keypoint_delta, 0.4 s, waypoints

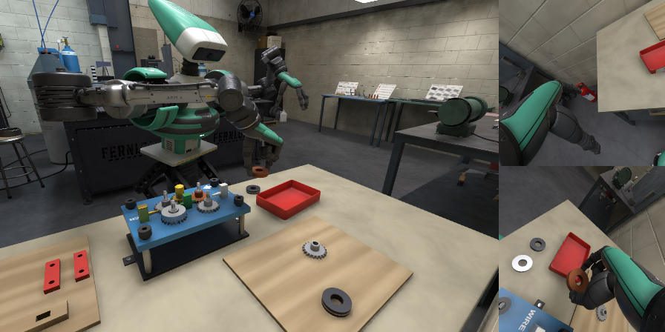R 33 236 584, 0 100 -1, 77 1 64, 28, tips 17 18 124, 15 75 125, 6 45 63, -10 43 56, -22 42 51. L 172 130 1026, 1 100 0, -87 1 49, 96, tips 15 12 123, 21 -106 124, 4 -106 125, -13 -107 122, -28 -104 102. Base. Camera 383, 1 36 93, 100 -3 0

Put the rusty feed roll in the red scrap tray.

R571540562515500508490499490t500518497i502481496m500499500r500500500l500500500 L500501500500500501500500501 B500500500
